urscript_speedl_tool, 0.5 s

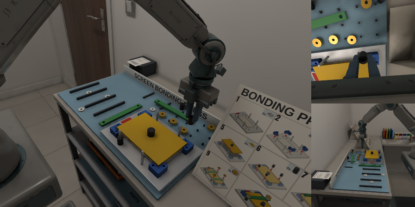R 147 379 479, 0 100 0, 66 0 -75, 18. Base. Camera 1323, 4 58 82, 100 -7 0

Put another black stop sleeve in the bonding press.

speedl(in_tool([-0.040, -0.030, -0.020, 0.00, 0.00, -0.07]), a=5)
rq_move(255)
set_base([0.000, 0.000, 0.000])
